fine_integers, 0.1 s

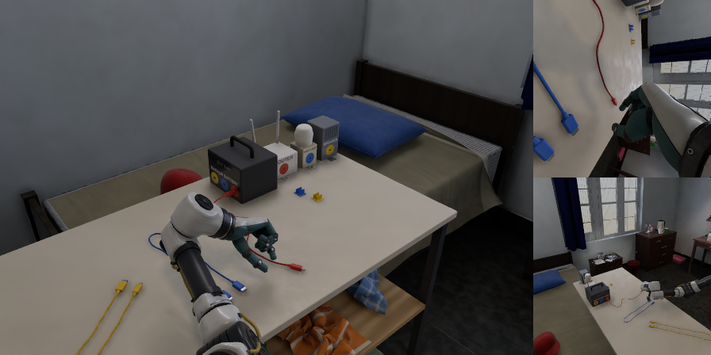R 421 -621 61, -58 -25 -77, 40 -92 0, 16, tips 15 25 124, 15 69 125, 7 43 74, -10 40 66, -21 39 60. Base. Camera -215 -94 767, 66 -55 -51, -64 -77 -1
42076,-62083,6084,27757,5814,-9941,1608,1514,2475,12436,1541,6859,12516,670,4308,7418,-983,3993,6615,-2101,3939,5973,0,0,0

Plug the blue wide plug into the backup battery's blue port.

42546,-61245,5963,28014,5366,-9904,1643,1533,2435,12436,1534,6872,12515,665,4328,7393,-989,3985,6615,-2161,3939,5970,5,-11,-3
